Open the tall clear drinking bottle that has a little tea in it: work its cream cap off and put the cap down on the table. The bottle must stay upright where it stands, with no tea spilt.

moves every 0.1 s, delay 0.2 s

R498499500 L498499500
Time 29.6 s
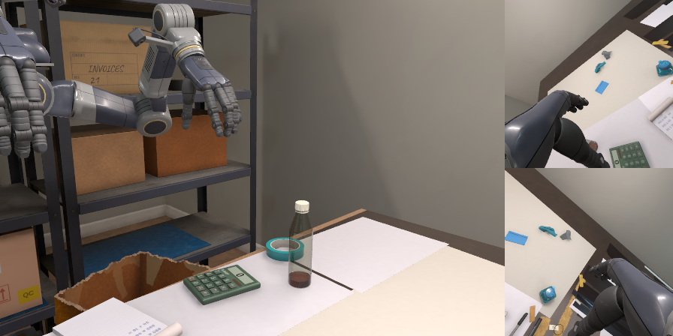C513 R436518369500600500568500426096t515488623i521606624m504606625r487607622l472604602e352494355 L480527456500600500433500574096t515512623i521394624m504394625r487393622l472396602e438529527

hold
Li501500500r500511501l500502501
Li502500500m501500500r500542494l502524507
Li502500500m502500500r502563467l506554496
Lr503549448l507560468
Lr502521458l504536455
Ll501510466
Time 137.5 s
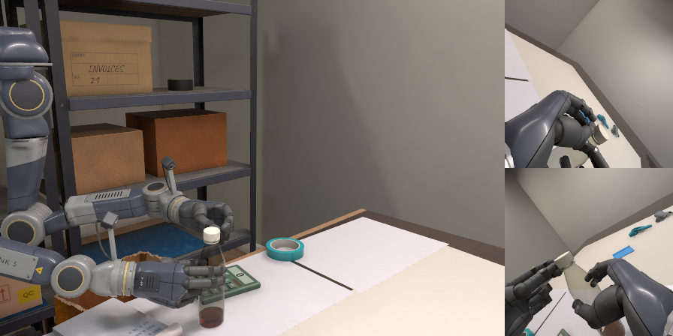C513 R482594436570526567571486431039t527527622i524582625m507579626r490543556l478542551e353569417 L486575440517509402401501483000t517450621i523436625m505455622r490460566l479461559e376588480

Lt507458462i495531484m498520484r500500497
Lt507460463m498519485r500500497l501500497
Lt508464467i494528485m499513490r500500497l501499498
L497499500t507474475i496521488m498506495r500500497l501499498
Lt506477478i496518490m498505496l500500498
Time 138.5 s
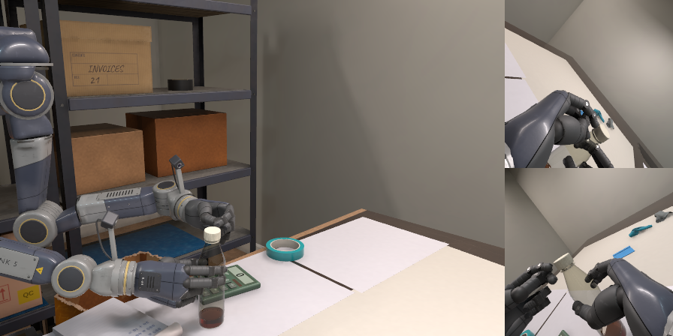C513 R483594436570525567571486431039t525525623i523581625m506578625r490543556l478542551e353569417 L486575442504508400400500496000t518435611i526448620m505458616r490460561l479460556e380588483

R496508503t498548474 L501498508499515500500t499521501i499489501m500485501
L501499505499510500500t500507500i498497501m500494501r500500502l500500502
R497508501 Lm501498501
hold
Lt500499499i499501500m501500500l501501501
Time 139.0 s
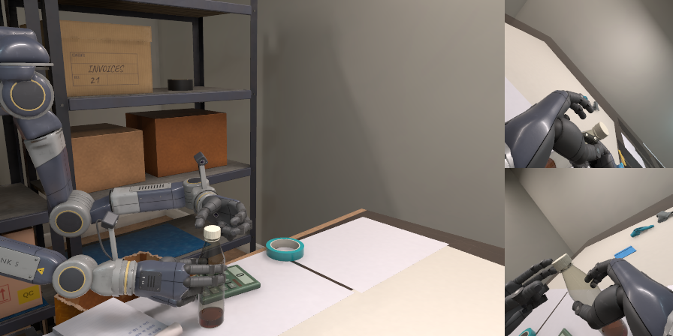C513 R483594437570525567571485431039t525525623i523581625m506578625r490543556l478542551e353569418 L487575447478505402402500522055t514488625i526418625m504419624r490459566l478460558e395586494

hold
Lt500501500i498499501m501502500
Lt500507501i496492502m500513495
Lt501516501i494483501m500531476
Lt501520499i494480498m500533458
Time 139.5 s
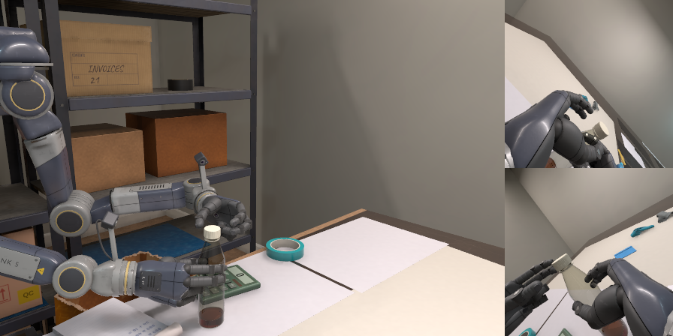C513 R483594437570525567571485431039t525525623i523581625m506578625r490543556l478542551e353569418 L487575447479505402402500521055t514489625i524417626m505421625r490460566l479461560e396585494

Lt500516498i497486497m499519463
Rt499549473i498467491m499471489 Lt500509498m501507476
Li497498499m501501491
Lm500501495
Lt500498500i498501500m500500498
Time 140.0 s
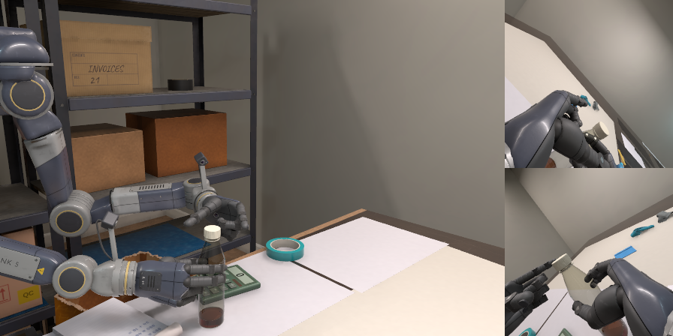C513 R483594437570525567571485431039t525525623i524581625m506578625r490543556l478542551e353569418 L487575447479505402402500521071t515512623i518395624m506456577r490460566l479461560e396585494

R497508500 L500499499500503500500t500490501i499509501
R497510500 L502499496500507500500t500484501i500511501
R497511500 L503499494500510500500t500485501i500514501
R497512501 L503500492500513500500t500487500i500513500
R497513501 L503500491501514500500t500487500i500512500
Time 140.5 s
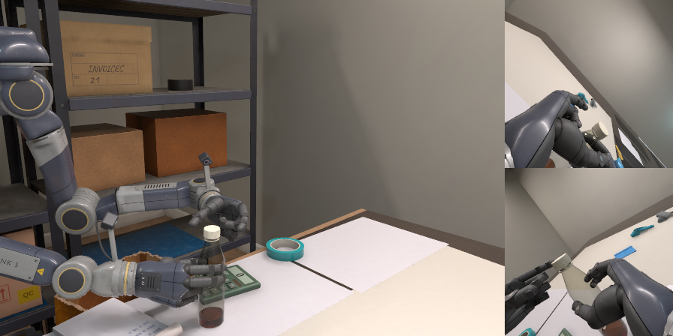C513 R483594437570525567571485431039t526525623i524581625m507578625r490543556l478542551e353569418 L487575446472505404404500528053t515499624i515405625m506456574r490460566l479461560e398585496

R497514500 L503499491501514500500t500493500i500511500
R497514500 L501499491500514500500t500495500i500505500
L500499491500514500500t499500500
L500500492500514500500t501481497i502518497m500500498r500500498l500500499
L499500492500513500500t500498500i500501500m501500500r500501500l500499500e526483502
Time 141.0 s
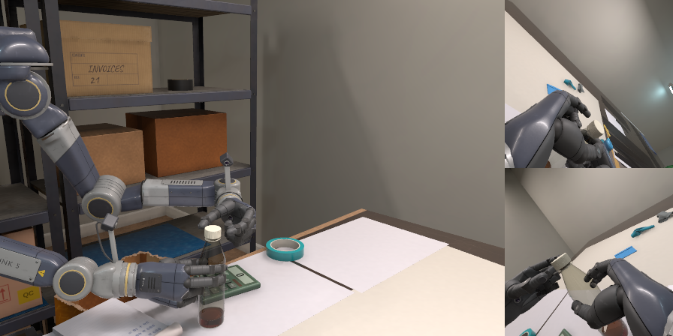C513 R483594437570524567571484431039t527525623i525581625m507578625r490543556l478542551e354568418 L487575441448505415415500552032t515486624i515422625m506456574r490460566l479461560e413578500

L498500493500512500500m500500501l500500501
L497499494500510500500m500500501r500500501l500500501
L497499495500508500500
L498500496500507500500
hold
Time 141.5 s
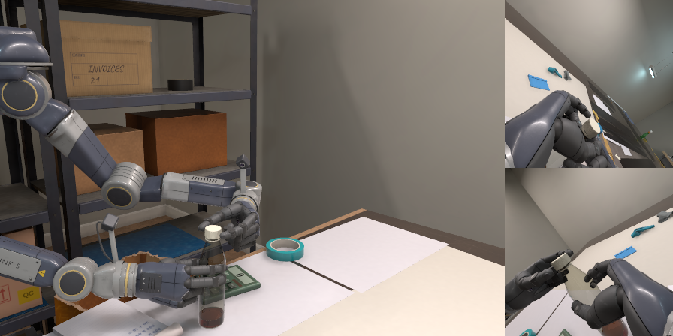C513 R483594437570524567571484431039t527525623i525581625m507578625r490543556l478542551e354568418 L486574438430505429428500570028t515483624i515423625m506457574r490460566l479461560e426570500

hold
Li499501500
hold
Li500501500
L499499500500501500500
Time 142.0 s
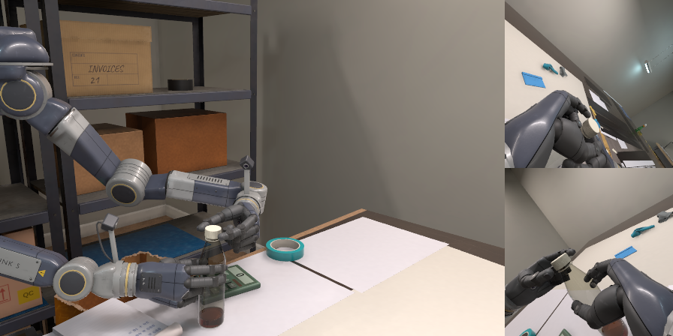C513 R483594437570524567571484431039t527525623i525581625m507578625r490543556l478542551e354568418 L486574438427505432432500573029t515483624i515423625m506457574r490460566l479461560e429568499

hold
hold
L501501499t500499500i500501500
Lt501492499i501508499m500500499r500500499l500500499
L501500500t500497500i500503500m500499500
